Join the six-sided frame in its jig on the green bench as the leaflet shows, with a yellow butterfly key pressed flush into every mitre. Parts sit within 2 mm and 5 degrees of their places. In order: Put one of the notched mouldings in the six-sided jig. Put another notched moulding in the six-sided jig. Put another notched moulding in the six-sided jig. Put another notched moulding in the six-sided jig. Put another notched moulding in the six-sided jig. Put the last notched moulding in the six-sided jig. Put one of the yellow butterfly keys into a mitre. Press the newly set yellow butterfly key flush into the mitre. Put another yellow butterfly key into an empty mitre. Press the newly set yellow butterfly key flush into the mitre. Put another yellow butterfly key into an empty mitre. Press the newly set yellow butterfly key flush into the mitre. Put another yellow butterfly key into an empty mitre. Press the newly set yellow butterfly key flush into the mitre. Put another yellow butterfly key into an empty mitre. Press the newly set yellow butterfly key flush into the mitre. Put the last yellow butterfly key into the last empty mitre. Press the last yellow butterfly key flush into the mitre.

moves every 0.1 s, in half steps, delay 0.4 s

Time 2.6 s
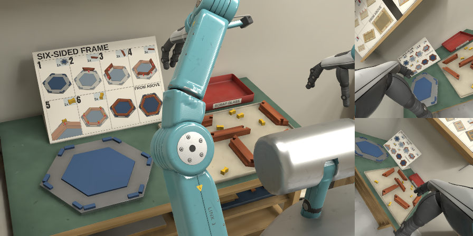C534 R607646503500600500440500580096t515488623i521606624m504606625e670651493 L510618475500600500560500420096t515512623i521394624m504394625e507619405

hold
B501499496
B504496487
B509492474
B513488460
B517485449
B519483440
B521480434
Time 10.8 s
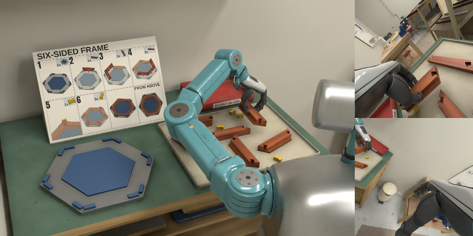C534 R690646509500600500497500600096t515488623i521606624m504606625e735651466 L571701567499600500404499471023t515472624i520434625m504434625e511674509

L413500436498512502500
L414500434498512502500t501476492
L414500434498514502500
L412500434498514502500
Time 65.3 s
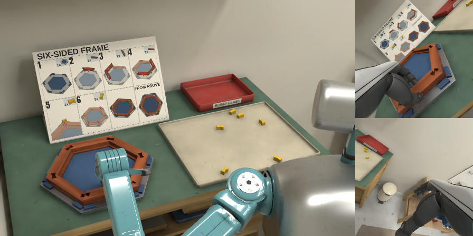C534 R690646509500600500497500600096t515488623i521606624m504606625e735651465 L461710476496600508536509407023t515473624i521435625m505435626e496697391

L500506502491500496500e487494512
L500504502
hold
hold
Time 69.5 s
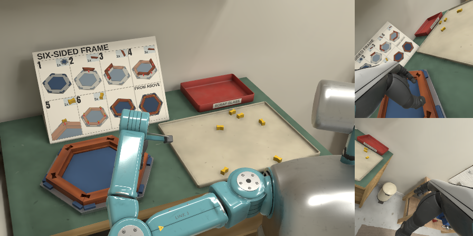C534 R690646509500600500497500600096t515488623i521606624m504606625e735651466 L485699500499600501506501400024t515480625i516426625m506456574e478686415

L579500580502530500500t500492499i500508499m500500499
L579500578502530500500t500502500i500498500m500500501
L579500578500530500500
L579500578500530500500
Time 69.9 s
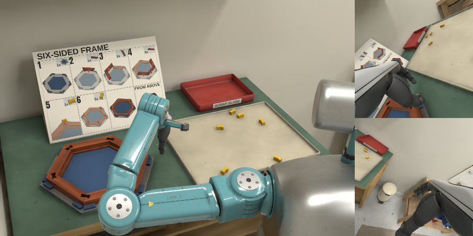C534 R690646509500600500497500600096t515488623i521606624m504606625e735651465 L499699515500600500487500401021t515479624i516429625m506456574e474681429

L579500580502530498500t500501500
L577500580502530498500e530484598
L577500578500530500500
L579500578500530500500
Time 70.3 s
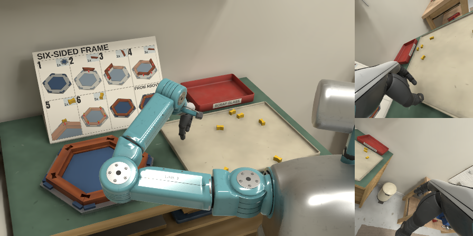C534 R690646509500600500497500600096t515488623i521606624m504606625e735651465 L516699532499600500465500406017t515476624i516431625m506456574e473677452

L579506578502530500500
L579514580502530500500
L579522578502530500500
L578528576502528500500
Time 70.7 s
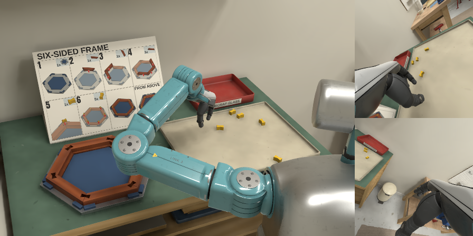C534 R690646509500600500497500600096t515488623i521606624m504606625e735651465 L533699549500600500445500416019t515477624i516430625m506456574e479674474

L572530573502526500500e577504570
L562532562500524498500
L550530552502520498500
L535526536502512500500
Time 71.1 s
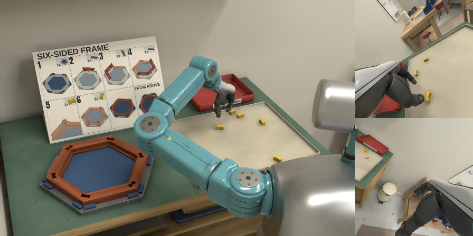C534 R690646509500600500497500600096t515488623i521606624m504606625e735651465 L550702566500600500428500431019t515477624i516429625m506456574e493675494

L522516523502508500500
L510508512
hold
hold
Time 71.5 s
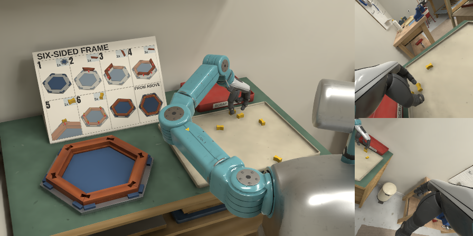C534 R690646509500600500497500600096t515488623i521606624m504606625e735651465 L563708579500600500417500445019t515477624i516429625m506456574e508676507

hold
hold
L500506500
L498514500
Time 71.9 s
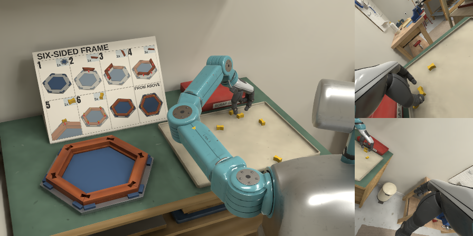C534 R690646509500600500497500600096t515488623i521606624m504606625e735651465 L566711582500600500415500448019t515477624i516429625m506456574e513677510

L498518500
L500516500t500498500i500501500
L500512500t500495500i500503500
L500510500
Lt499496500i499503500
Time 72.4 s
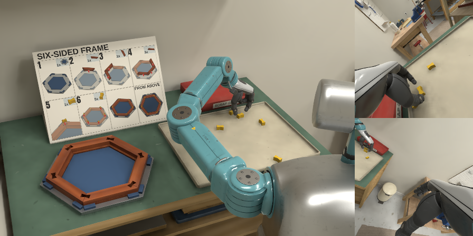C534 R690646509500600500497500600096t515488623i521606624m504606625e735651465 L566712582500600500415500447019t515477624i516429625m506456574e512679510

Lt499496500i499503500
Lt500497500i500504500
Lt500496500i500504500
Lt501500500i500501500
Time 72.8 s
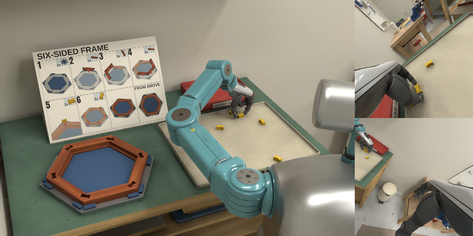C534 R690646509500600500497500600096t515488623i521606624m504606625e735651465 L566715582500600500415500447014t515473624i516431625m506456574e512680510

Lt501495499i501505499m500500499
Lt501491497i501509497m500500497
L498496500t501489497i502511497
L496486499t500489497i501511497m500500497
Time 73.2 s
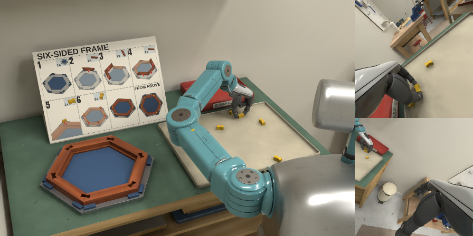C534 R690646509500600500497500600096t515488623i521606624m504606625e735651465 L566715582500600500415500447010t515470624i515434626m506456574e512680510

L486474491500496500500m500500497
L468464479500490500500t501489497m500500497
L444460465498484500500m500500497
L424462455498480500500e429480450
